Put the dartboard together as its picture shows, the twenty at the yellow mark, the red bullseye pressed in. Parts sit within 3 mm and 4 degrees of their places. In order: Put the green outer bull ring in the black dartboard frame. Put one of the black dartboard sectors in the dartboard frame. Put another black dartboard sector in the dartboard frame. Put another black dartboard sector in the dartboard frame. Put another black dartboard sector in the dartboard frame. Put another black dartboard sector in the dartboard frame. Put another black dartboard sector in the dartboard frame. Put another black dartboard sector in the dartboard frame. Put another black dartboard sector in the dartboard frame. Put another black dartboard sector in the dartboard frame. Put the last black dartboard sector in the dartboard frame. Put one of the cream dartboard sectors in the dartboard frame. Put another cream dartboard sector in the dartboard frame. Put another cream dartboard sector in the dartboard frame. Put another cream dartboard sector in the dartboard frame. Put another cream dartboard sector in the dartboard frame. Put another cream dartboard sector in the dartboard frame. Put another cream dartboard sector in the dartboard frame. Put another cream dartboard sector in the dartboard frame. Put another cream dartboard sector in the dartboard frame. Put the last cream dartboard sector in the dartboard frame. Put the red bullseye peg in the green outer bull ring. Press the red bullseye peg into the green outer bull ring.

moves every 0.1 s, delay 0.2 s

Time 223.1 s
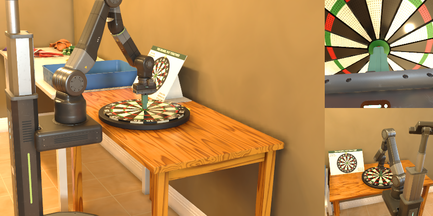C516 R478668819500600500411500454000e434529801

hold
R499504500
R499507500
R499510499
R499512499
hold
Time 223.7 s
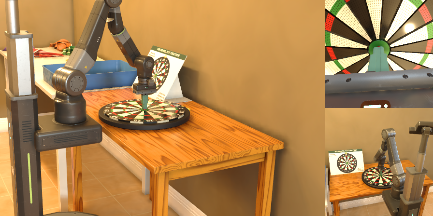C516 R478668819500600500411500454000e434529802

hold
R499513499
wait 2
R499498500
R499482500
R497465502
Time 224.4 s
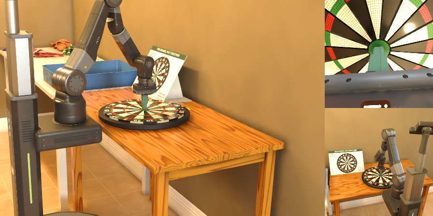C516 R478669819500600500411500454000e435529802

R496457505500500500540
R494455510500500500540
R492454514500500500540
R490455518500500500540
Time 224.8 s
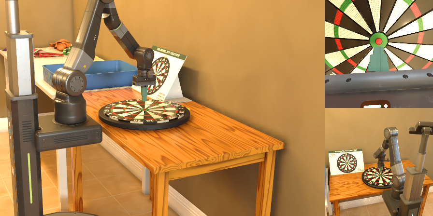C516 R477658820500600500411500454000e426523794

R488456520500500500540
R487458522500500500540
R486459524500500500540
R486460526500500500530
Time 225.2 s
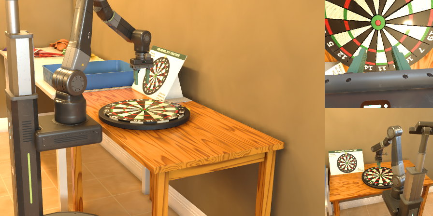C516 R473636828500600500411500454060e414518786

R485461527
R485464527
R485467526
R488473522
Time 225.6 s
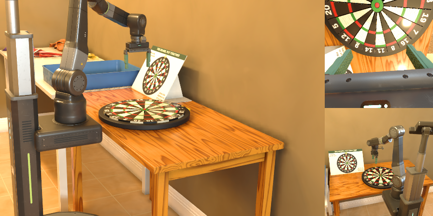C516 R467617840501600500411501454109e407516782

R491481516
R495491508
R498497502
hold
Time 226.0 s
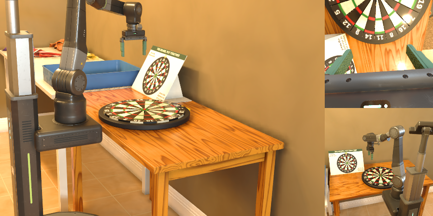C516 R462605850501600500411500454109e404516782

hold
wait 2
R499501498
hold
hold
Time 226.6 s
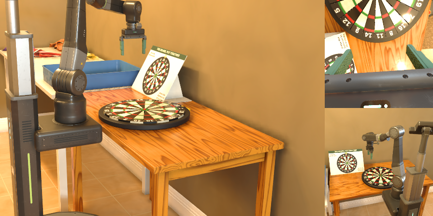C516 R461604850500600500411500454109e404516782

hold
hold
hold
hold
